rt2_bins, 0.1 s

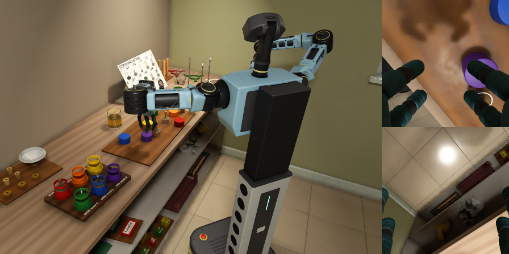R 394 -264 284, 0 0 -100, 0 100 0, 112, tips 19 -66 131, 19 66 131, -19 66 131, -19 -66 131. L 389 380 132, -1 1 -100, 99 17 -1, 42, tips 19 30 131, 19 -29 131, -19 -29 131, -19 29 131. Base. Camera -860 782 927, 76 -40 -51, -43 -90 6

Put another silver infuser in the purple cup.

0 128 128 128 128 128 128 0 128 128 128 128 128 128 128 128 128 128 128 128 140 115 126 128 128 128 157 128 128 128 128 128 128 128 128 128 128 128 128 128 128 128
